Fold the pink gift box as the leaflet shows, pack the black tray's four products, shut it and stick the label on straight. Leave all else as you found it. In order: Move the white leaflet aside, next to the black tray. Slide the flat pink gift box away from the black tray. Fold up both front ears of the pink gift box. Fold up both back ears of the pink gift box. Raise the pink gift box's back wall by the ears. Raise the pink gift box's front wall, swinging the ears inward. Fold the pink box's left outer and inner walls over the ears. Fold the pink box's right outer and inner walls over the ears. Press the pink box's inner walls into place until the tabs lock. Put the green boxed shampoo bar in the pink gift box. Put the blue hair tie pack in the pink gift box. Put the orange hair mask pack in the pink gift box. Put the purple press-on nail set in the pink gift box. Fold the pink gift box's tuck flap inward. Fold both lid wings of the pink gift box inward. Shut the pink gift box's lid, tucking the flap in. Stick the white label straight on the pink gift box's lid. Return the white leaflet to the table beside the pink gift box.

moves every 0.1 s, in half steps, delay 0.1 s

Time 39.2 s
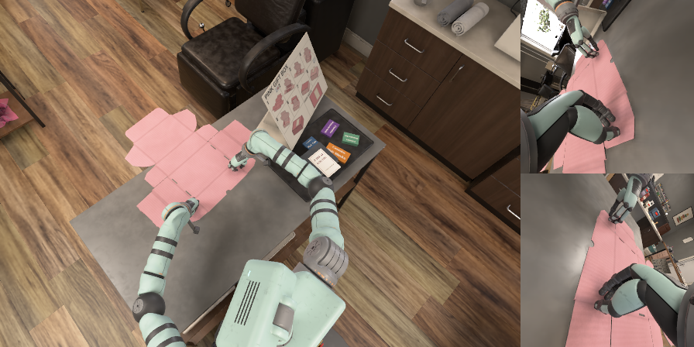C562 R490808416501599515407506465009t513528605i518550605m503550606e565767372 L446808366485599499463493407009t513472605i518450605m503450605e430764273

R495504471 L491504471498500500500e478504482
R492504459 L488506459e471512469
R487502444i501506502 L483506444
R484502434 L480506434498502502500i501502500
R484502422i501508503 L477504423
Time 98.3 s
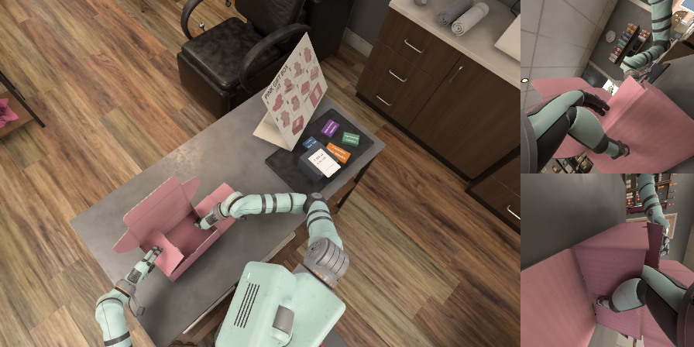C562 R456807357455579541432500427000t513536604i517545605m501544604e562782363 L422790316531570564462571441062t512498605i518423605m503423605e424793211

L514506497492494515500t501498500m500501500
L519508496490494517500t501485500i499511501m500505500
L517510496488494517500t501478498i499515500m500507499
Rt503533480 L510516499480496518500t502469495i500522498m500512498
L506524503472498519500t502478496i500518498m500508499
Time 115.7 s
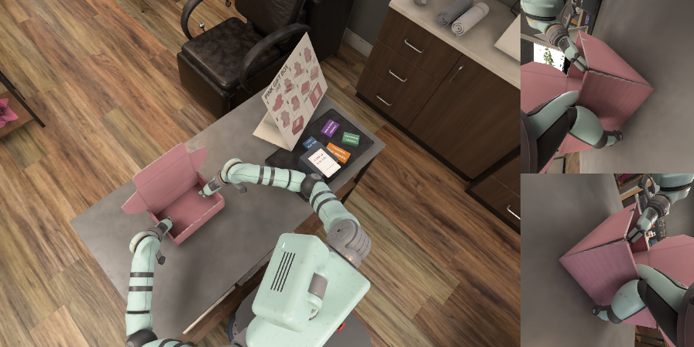C562 R461808389479592534416501445025t512520604i518558605m503559605e560776380 L421808349467591524441500419025t513479605i518442605m503442605e425774250

R506486503498498502500t501496501i500505500m500502500 L494482495500500498500t499504500i500497500m500498500
R504452504490500499500t500491500i500507500m500506500 L494450497497502492500t500508500i500495500m500495500
R502418504482500494500t500493500i500504500e480456518 L496418500492502481500i500495500m500496500
R500404500477500488500t500497500e466442519 L498404498486500477500t501503500i500496500m500496500
R500402500473500485500 L498402498482500476500
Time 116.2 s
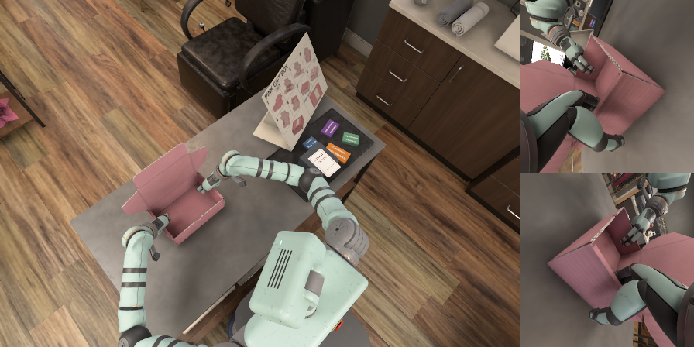C562 R462799390484595526416501445039t513512604i518565605m503564605e558770383 L420799349475595518441500419037t512487605i518437605m503437606e422767252

R500418502479500488500t500502500 L498418500486500481500t500499500
R500440502 L500440502
R500464500498500498500 L500464500498500498500
R502484496 L502484498
R502496496
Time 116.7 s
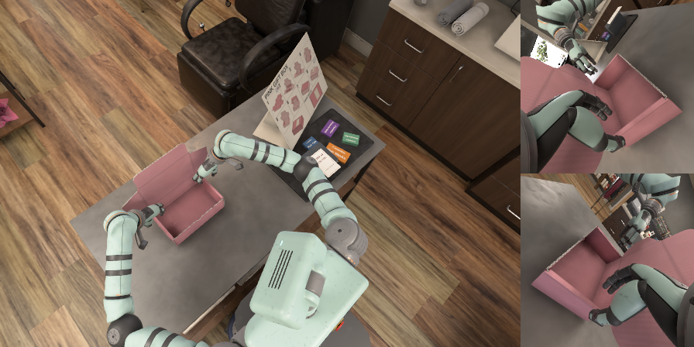C562 R462781390493599512416500445040t513513604i518566605m503566605e552756387 L420781349489599509441500419040t513487605i518435605m503435605e418754258

hold
hold
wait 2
L502500496
hold
L500498498
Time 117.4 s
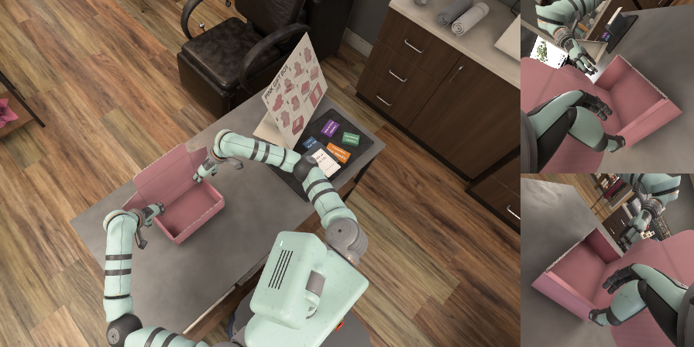C562 R462780390493599512416501445040t513513604i518566605m503566605e552756387 L420780349489599508441500419040t513487605i518435605m503435605e418754258

hold
hold
R545498516500506500500t500497500i500504500m500504500 L491502469509502489500
R587500535500514500500t500491500i500509500m500509500 L480506442516502477500
R603498540500516500500t500486500i500514500m500514500 L475502429521502472500
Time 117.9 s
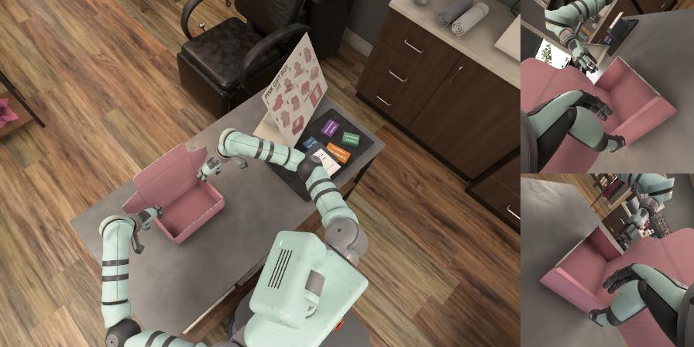C562 R468781392493599512415501448043t513512604i518567605m503567605e556757388 L418781345495599513441507420040t513487605i518435605m503435605e418755255

R606498543500516500500t500482500i500517500m500517500 L473498427521504472500
R604500542500516500500t500485499i500513499m500515500 L471496427519504472500
R602502542500516500500i500508499 L473496431519502472500
R602500542500516498500 L479498446516502477500
R602500542500516498500e586490484 L486498462510502485500
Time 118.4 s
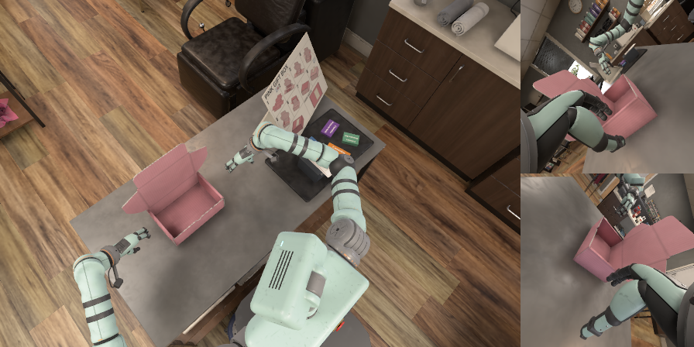C562 R496781404494599514408500462080t513492604i518587605m503587605e584756389 L411780326520593531445537425040t513487605i518435605m503435605e418764235

R602500542500516500500 L494498481505502492500
R604500544500516500500
R602500542500516498500 L502498498
R601500540500516498500
R601500540502516498500
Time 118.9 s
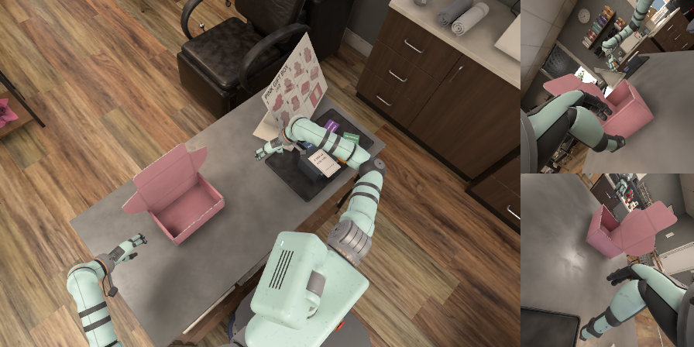C562 R521781415496599514403500475080t513491604i518588605m503588605e608750383 L410780323525590534446543428040t513487605i518435605m503435605e419766231

R602500542502516498500e555482467
R602500542500516500500e547488469
R601500540500518500500e541490470
R601500540500518498500e535496471
R603500540502516498500e529502475
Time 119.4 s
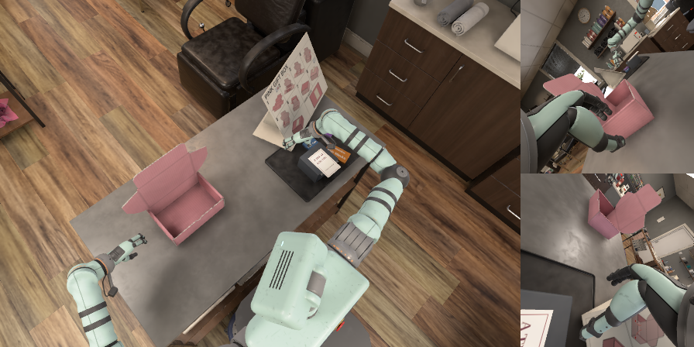C562 R552782428498599515400500492080t513491604i518588605m503588605e624745373 L410780323525590534446543427040t513487605i518435605m503435605e419766231

R601500540502516498500e522502480
R601500540500516498500
R600500542500516498500
R600500542500518498500
R601502540502518498500
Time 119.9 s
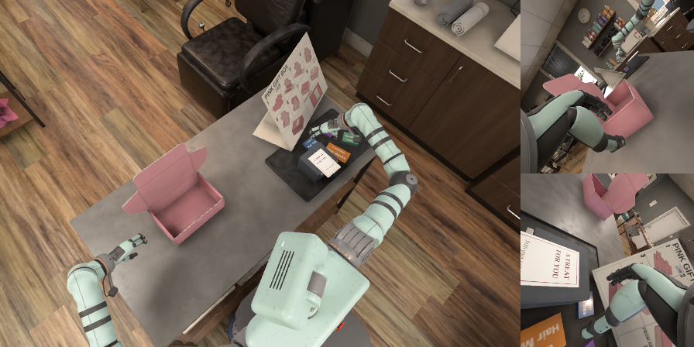C562 R577782439500599516400500505080t513491604i518588605m503588605e630746368 L410780323525590534446543427040t513487605i518435605m503435605e419766231

R601502540502516498500
R601502540500516498500
R599506540500516500500
R585530533502514498500
R566556525502512498500
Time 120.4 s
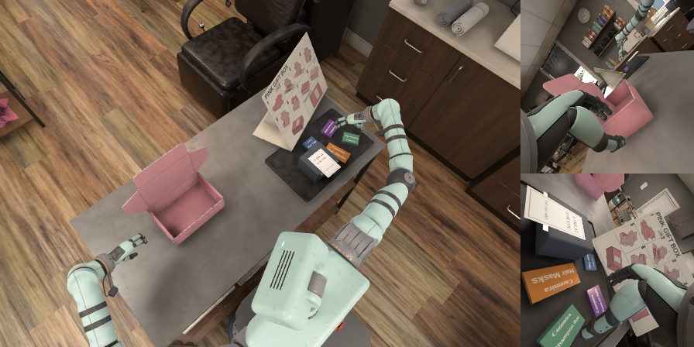C562 R607784452503599516402499522080t513491604i518588605m503588605e628746370 L410780323525591534446543427040t513487605i518435605m503435605e419766231

R535566513
R508558503
R498538498
R498518496
R500504496
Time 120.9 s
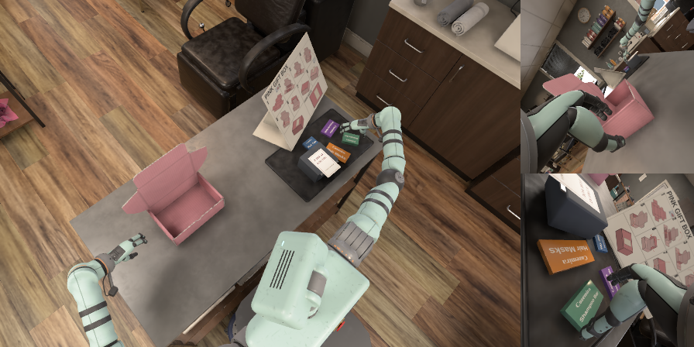C562 R614799455504599516403499526080t513491604i518588605m503588605e622753373 L410780323525591534446542427040t513487605i518435605m503435605e419766231

R500500496
hold
hold
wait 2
R498494496 L500496496
L498496496
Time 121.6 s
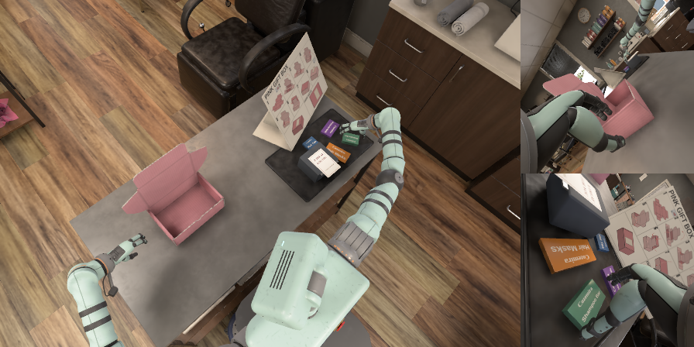C562 R614800454504599517403500526080t513491604i518588605m503588605e622753373 L410780323525591534446542427040t513487605i518435605m503435605e419766231

R498494496
hold
R500496496
hold
R502510496
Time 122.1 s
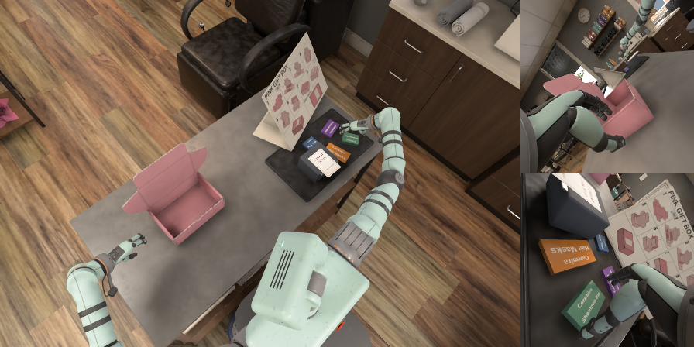C562 R614799454504599517403500526080t513491604i518588605m503588605e623753373 L410780323525591534446542427040t513487605i518435605m503435605e419766231

R504532496
R502540496
R500528498
R500514496500502498500
hold
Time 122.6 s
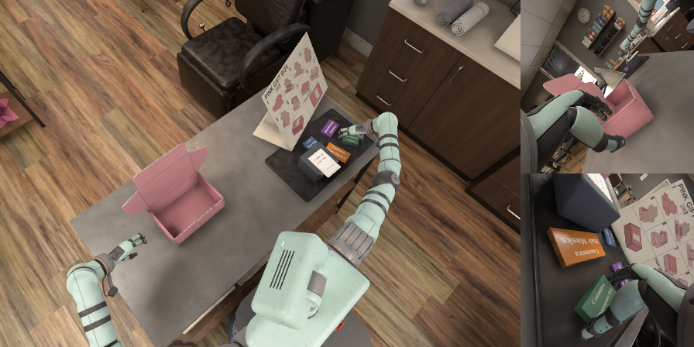C562 R614808454504599516403500526080t513491604i518588605m503588605e620757373 L410780323525591534446542427040t513487605i518435605m503435605e419766231

R500496496500500500500
hold
Rt500508501i500493501m501495500
hold
Rm500495500
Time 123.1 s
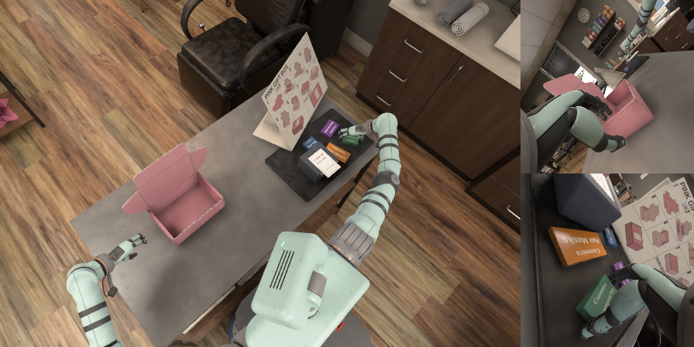C562 R614808454505599516404500526080t513492604i518586605m503587605e620757373 L410780323525591534446542427040t513487605i518435605m503435605e419766231

Rt500505500i500496500m500495500
Rt500504500i500497500m500495500
Rt499500500i500501500m500495500
Rm500495500
Rt500505500i500498500m500499500
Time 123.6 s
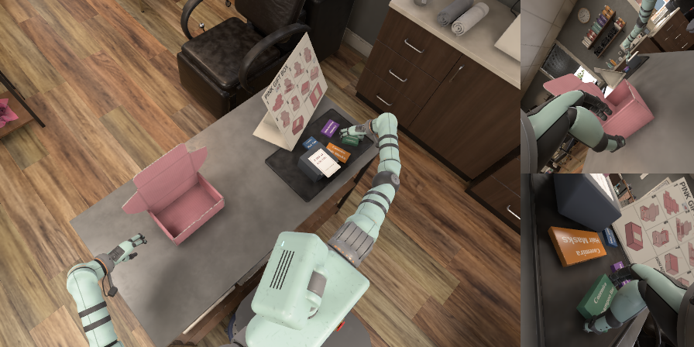C562 R614808454504599516404500526068t513499604i518581606m504580605e620757373 L410780323525591534446542427040t513487605i518435605m503435605e419766231

Rt501512500i500494500m500499500
Rt501518500i500490500m500497500
Ri500491501m500495500
Ri500489501m500493500
Rt500515500
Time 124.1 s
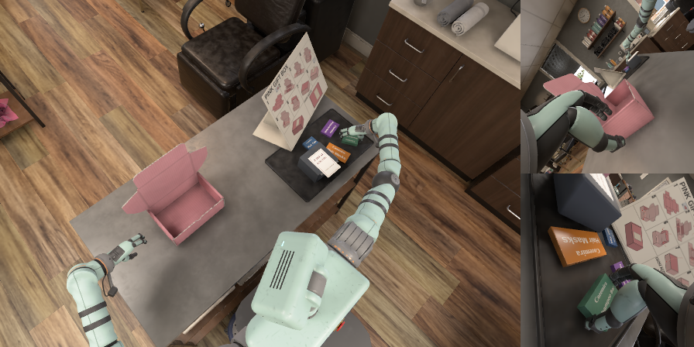C562 R614808454504599516404500526065t513502604i518580605m503580605e620757373 L410780323525591534446542427040t513487605i518435605m503435605e419766231

hold
hold
R500450498
R498404498
R493392491500498500500
R481400486500496500500e523452490
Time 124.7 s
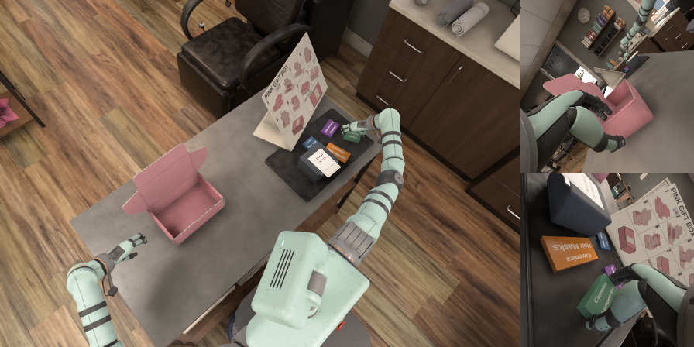C562 R614798454505599516404500526065t513502604i518579605m503580605e623753372 L410780323525591534446542427040t513487605i518435605m503435605e419766231

R450430473500492500500e530464481
R422464460500486500500
R410484453500482502500
R406494451500482502500
R406498451500484502500
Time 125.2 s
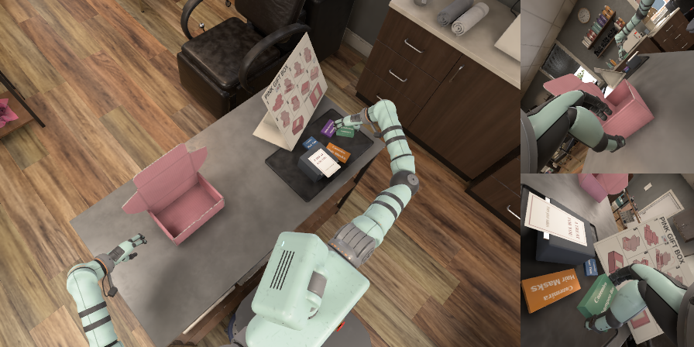C562 R599783447504598517401501517065t513502604i518579605m503580605e631745367 L410780323525591534446542427040t513487605i518435605m503435605e419766231

R406496451500484502500
R406496451500482502500
R406496453500482502500
R404498452500482502500
R406498453500482502500
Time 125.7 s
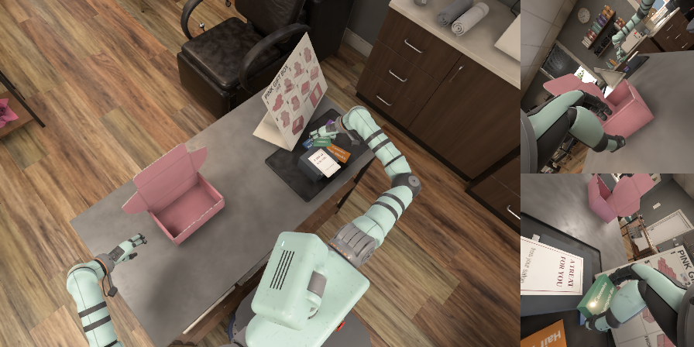C562 R575783435502598517400501502065t513502604i518579605m503580605e631746366 L410780323525591534446542427040t513487605i518435605m503435605e419766231

R406496453500482502500
R404494452500482502500
R404496452500482502500
R406496453500482504500
R406496453500482504500
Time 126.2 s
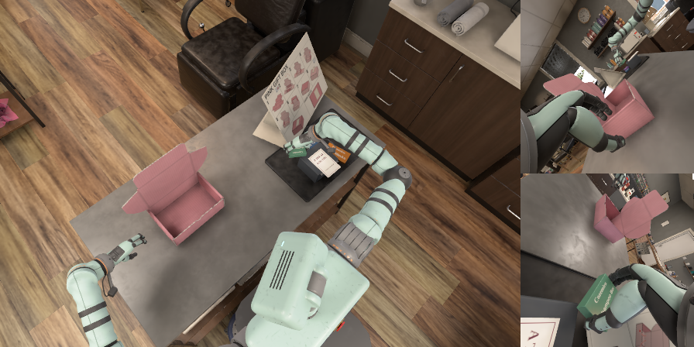C562 R546783421499599517401501484065t513502604i518579605m503580605e624745373 L410780323525591534446542427040t513487605i518435605m503435605e419766231

R406496453500482502500
R404494452500482502500
R404494454500484502500
R404494454502484502500
R402494452502482502500
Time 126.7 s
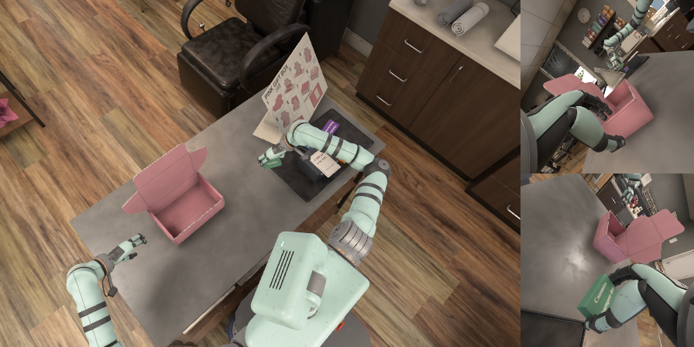C562 R520783409496599516405501469065t513502604i518579605m503580605e609750382 L410780323525591534446542427040t513487605i518435605m503435605e419766231

R404496452500482502500
R404496452500482502500
R404494452500482502500
R406494453500482502500t502516500i499490501
R406496453502482502500
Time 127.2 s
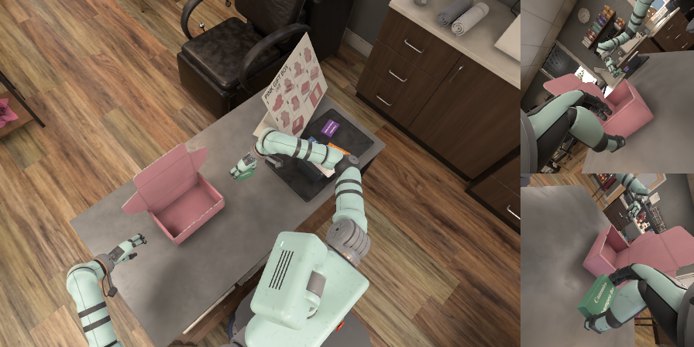C562 R494783396493599515412500453065t513502604i518579605m503580605e586756389 L410780323525591534446542427040t513487605i518435605m503435605e419766231

R406496453502484502500
R406496453500484502500
R406494453500482502500
R406496455502482502500t499516500
R408496455502484502500
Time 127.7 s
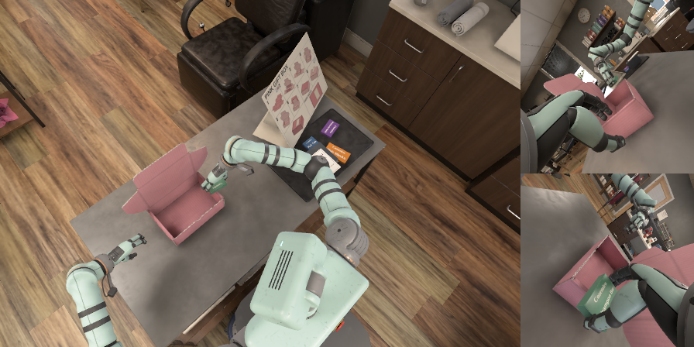C562 R468783383490599513421500439065t514501604i517579606m503579605e559758388 L410780323525591534446542427040t513487605i518435605m503435605e419766231

R429496463500488502500
R452496475500492502500
R477494488502496502500
hold
hold
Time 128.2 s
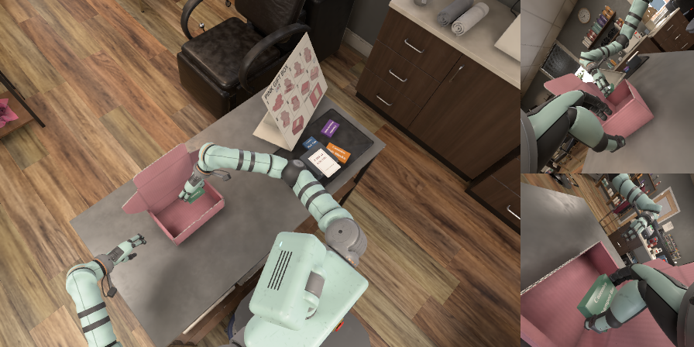C562 R450782375489599512427500432065t513501604i517579606m503579605e541756382 L409780323525590534446543427040t513487605i518435605m503435605e419766231

hold
hold
hold
R504498500
R506498503
hold
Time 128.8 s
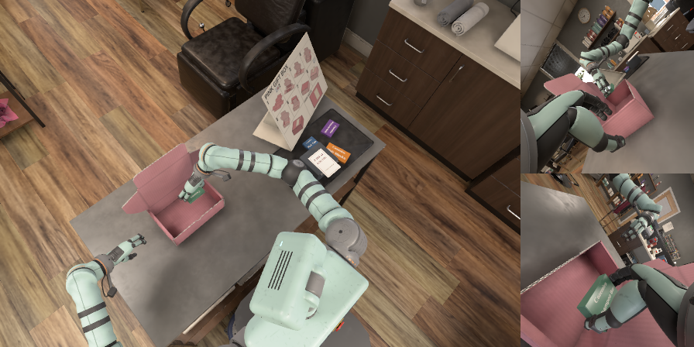C562 R450783375488598513427500431065t513501604i517579606m503579605e541756383 L409780323525590534446543427040t513487605i518435605m503435605e419766231

hold
hold
R502542498500498500500
R504586496
R504600496
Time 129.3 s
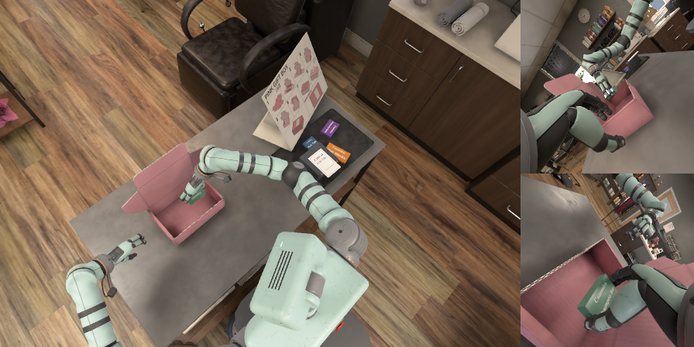C562 R451787376488599512428500431065t513501604i517579606m503579605e542758382 L410780323525590534446543427040t513487605i518435605m503435605e419766231

R504592498
R502564498
R502532498t500512501i500492501m501495500
R504510498t500504500i500497500m500498500
R504500498t500499500i500501500m500501500
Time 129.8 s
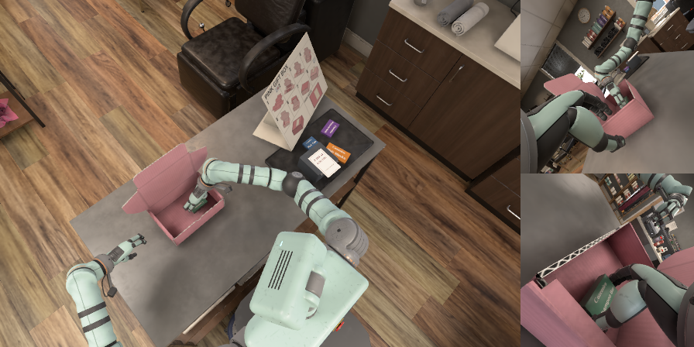C562 R451808375488599512428500431065t513501605i518579606m504579605e543769377 L410780323525590534446543427040t513487605i518435605m503435605e419766231

Rt500499500i500502500m500502500
Rt500499500i500502500m500502500
Rt500498500i500502500m500503500
Rt500494500i500505500m500505500
Rt500493500i500506500
Rt500495500i500503500
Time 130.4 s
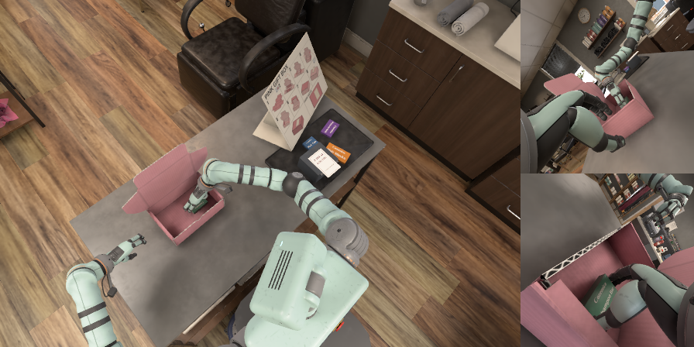C562 R451808375488599512428500431073t513497604i518583606m503583605e543770377 L410780323525590534446543427040t513487605i518435605m503435605e419766231

hold
hold
hold
R502450500
R502402500
R506388501500502500500
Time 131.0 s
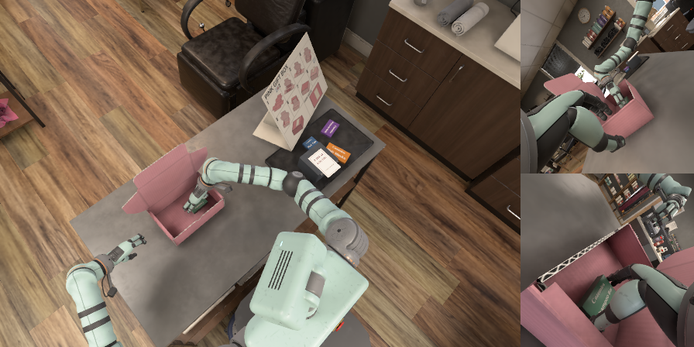C562 R451804375488599512428500431080t513492604i518586605m503586605e543768378 L410780323525590534446543427040t513487605i518435605m503435605e419766231

R517394508498504500500t500504500i500499500m500497500e502456520
R546424527496516500500t500506500i500493500m500492500
R574460545492528501500i500490500m500495500
R591484555490532501500t500505500i500496500m500495500
R597496558490534499500t499505500i500497500m500495500
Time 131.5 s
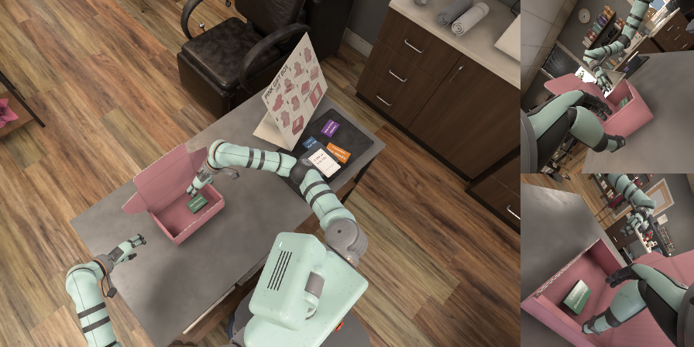C562 R460782381489599511420498440069t513498604i518579606m503580605e552758386 L409780322526590534446543428040t513487605i518435605m503435605e419766231

R597498560492534499500m500498500
R595500558492534499500t500509501i500495500m500497500
R595500558490536499500t500502500i500498500
R595500558490536499500t500505500m500498500
R595500558492534499500t500498500m500499500
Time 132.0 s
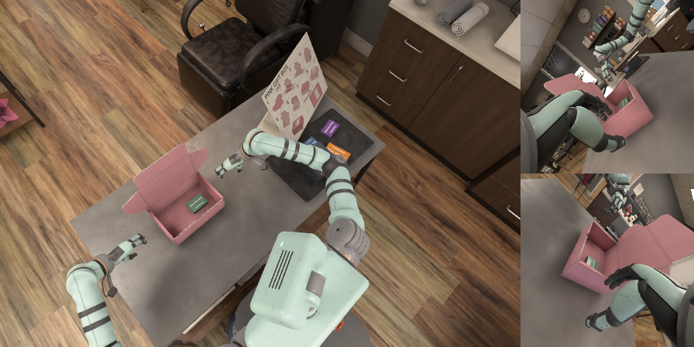C562 R486782397492599506405494470057t513505605i518575606m504576605e580757389 L410780323525590534446543427040t513487605i518435605m503435605e419766231

R595498558492534499500t500498500
R595498556492534499500
R595500556492534499500e573480477
R595500558490536499500
R593500557492536499500
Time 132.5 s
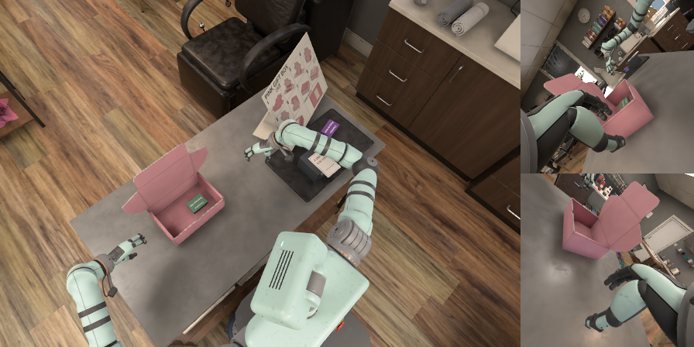C562 R512782413492600500400492504059t513504605i518575606m504575605e605751384 L410780323525590534446543427040t513487605i518435605m503435605e419766231

R593498555492534499500
R595498556492534499500
R595500556492536499500
R595500556492536499500
R593498555492534499500
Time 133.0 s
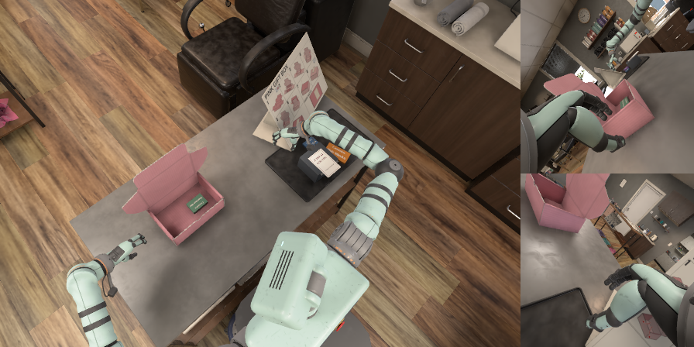C562 R538782429491599494408494538059t513503605i518575606m504575605e620742377 L410780323525590534446543427040t513487605i518435605m503435605e419766231

R595500556492534499500
R595502556492536499500
R591506553492534499500
R578530546494530497500
R561556534494524497500
